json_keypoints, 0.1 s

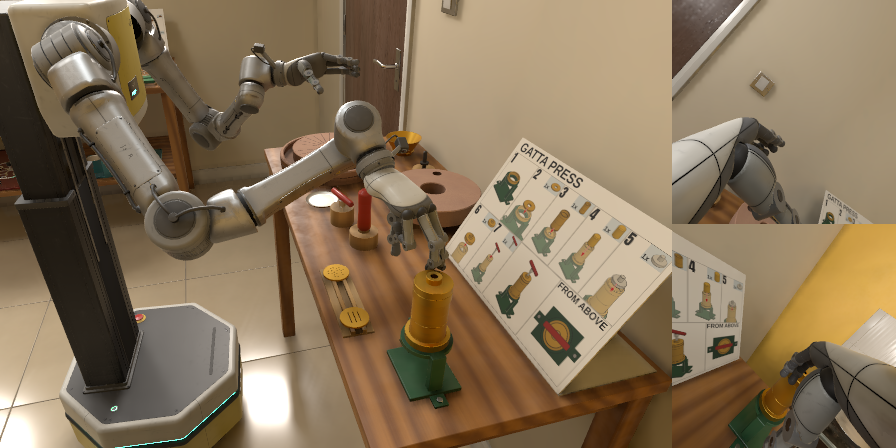R 650 -596 184, 10 -24 -97, 37 -89 26, 78, tips 10 1 134, 26 97 136, 6 94 135, -11 43 71. L 609 -20 328, 56 -82 -14, -81 -51 -28, 104, tips 9 10 133, 25 -112 135, 6 -113 135, -11 -113 131. Base. Camera 419 -1226 646, 13 84 -52, 99 -15 0
{"right": {"points": [638.1, -566.6, 299.4, 632.3, -551.6, 170.7, 668.5, -639.4, 196.5], "thumb": [10.5, 1.1, 134.0], "index": [25.6, 97.4, 136.0], "middle": [6.3, 93.9, 134.9], "ring": [-10.8, 43.2, 71.3]}, "left": {"points": [542.0, 77.7, 345.3, 558.7, -51.7, 310.9, 659.5, 11.2, 345.3], "thumb": [8.8, 9.9, 133.1], "index": [24.9, -112.5, 134.8], "middle": [6.5, -112.6, 135.3], "ring": [-11.4, -113.2, 131.3]}, "base": [0.0, 0.0, 0.000]}

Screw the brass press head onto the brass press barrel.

{"right": {"points": [666.3, -601.2, 299.6, 660.9, -586.8, 172.2, 695.1, -668.0, 193.9], "thumb": [11.5, 8.8, 134.0], "index": [25.7, 95.0, 136.0], "middle": [6.8, 92.6, 135.4], "ring": [-10.8, 43.3, 70.6]}, "left": {"points": [542.4, 76.2, 345.5, 558.9, -53.2, 310.7, 659.8, 9.6, 345.3]}, "base": [-0.2, -0.1, 0.000]}
